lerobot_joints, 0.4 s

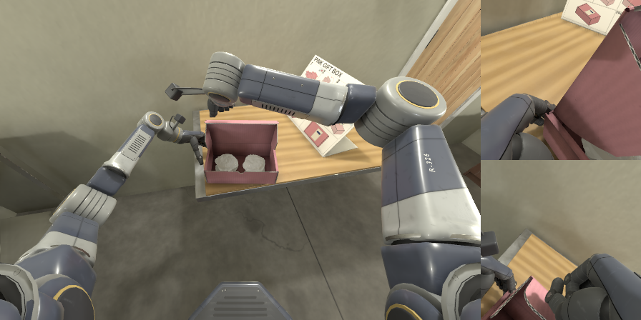R joints 7 102 -85 80 58 -77 67, 578 67 1029, 16 2 -99, 97 16 16, 0, tips 34 65 103, 20 42 64, 6 40 64, -10 38 59, -22 38 55. L joints 30 62 -59 47 91 -71 -5, 614 129 826, -38 -55 -75, -90 39 17, 96, tips 15 12 123, 21 -106 124, 4 -106 125, -13 -107 122, -28 -104 102. Torso joints 505. Base. Head 0 49. Camera 112 1 1364, 66 0 -75, 0 -100 0
{"right_j1.pos": 6.6, "right_j2.pos": 101.7, "right_j3.pos": -85.3, "right_j4.pos": 79.7, "right_j5.pos": 58.1, "right_j6.pos": -77.0, "right_j7.pos": 67.3, "right_grip.pos": 0, "right_thumb_x.pos": 34.5, "right_thumb_y.pos": 64.5, "right_thumb_z.pos": 102.6, "right_index_x.pos": 20.4, "right_index_y.pos": 42.0, "right_index_z.pos": 63.8, "right_middle_x.pos": 5.7, "right_middle_y.pos": 40.1, "right_middle_z.pos": 64.1, "right_ring_x.pos": -10.3, "right_ring_y.pos": 37.6, "right_ring_z.pos": 58.5, "right_little_x.pos": -22.0, "right_little_y.pos": 37.7, "right_little_z.pos": 54.6, "left_j1.pos": 30.5, "left_j2.pos": 62.1, "left_j3.pos": -59.4, "left_j4.pos": 47.1, "left_j5.pos": 91.3, "left_j6.pos": -70.5, "left_j7.pos": -5.0, "left_grip.pos": 100, "left_thumb_x.pos": 15.0, "left_thumb_y.pos": 11.9, "left_thumb_z.pos": 123.1, "left_index_x.pos": 20.9, "left_index_y.pos": -105.8, "left_index_z.pos": 124.2, "left_middle_x.pos": 3.7, "left_middle_y.pos": -106.2, "left_middle_z.pos": 125.2, "left_ring_x.pos": -12.6, "left_ring_y.pos": -106.7, "left_ring_z.pos": 121.8, "left_little_x.pos": -27.9, "left_little_y.pos": -104.4, "left_little_z.pos": 102.2, "t1.pos": 505.4, "forward.pos": 0.0, "left.pos": 0.0, "turn_left.pos": 0.0, "pan.pos": 0.0, "tilt.pos": 48.8}

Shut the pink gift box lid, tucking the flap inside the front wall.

{"right_j1.pos": -7.5, "right_j2.pos": 102.0, "right_j3.pos": -82.7, "right_j4.pos": 44.1, "right_j5.pos": 71.2, "right_j6.pos": -79.5, "right_j7.pos": 42.9, "right_grip.pos": 0, "right_thumb_x.pos": 34.5, "right_thumb_y.pos": 65.3, "right_thumb_z.pos": 101.9, "right_index_x.pos": 20.4, "right_index_y.pos": 41.8, "right_index_z.pos": 63.8, "right_middle_x.pos": 5.7, "right_middle_y.pos": 40.1, "right_middle_z.pos": 64.0, "right_ring_x.pos": -10.4, "right_ring_y.pos": 37.7, "right_ring_z.pos": 58.3, "right_little_x.pos": -21.8, "right_little_y.pos": 37.7, "right_little_z.pos": 54.6, "left_j1.pos": 30.5, "left_j2.pos": 62.0, "left_j3.pos": -59.5, "left_j4.pos": 47.1, "left_j5.pos": 91.3, "left_j6.pos": -70.5, "left_j7.pos": -5.1, "left_grip.pos": 100, "left_thumb_x.pos": 15.1, "left_thumb_y.pos": 12.1, "left_thumb_z.pos": 123.3, "left_index_x.pos": 20.9, "left_index_y.pos": -105.8, "left_index_z.pos": 124.4, "left_middle_x.pos": 3.7, "left_middle_y.pos": -106.4, "left_middle_z.pos": 125.2, "left_ring_x.pos": -12.5, "left_ring_y.pos": -106.9, "left_ring_z.pos": 121.7, "left_little_x.pos": -27.7, "left_little_y.pos": -103.9, "left_little_z.pos": 102.2, "t1.pos": 506.4, "forward.pos": 0.0, "left.pos": -0.1, "turn_left.pos": 0.0, "pan.pos": 0.0, "tilt.pos": 48.8}
